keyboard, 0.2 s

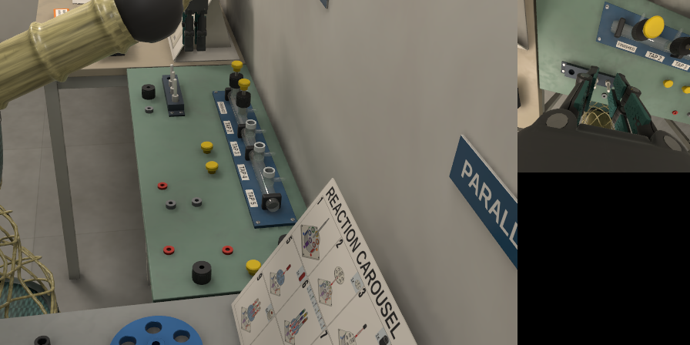R -112 708 1546, 0 100 0, 20 0 -98, 28. Camera 881, 4 58 82, 100 -7 0

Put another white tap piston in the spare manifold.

> a26 f20 w25
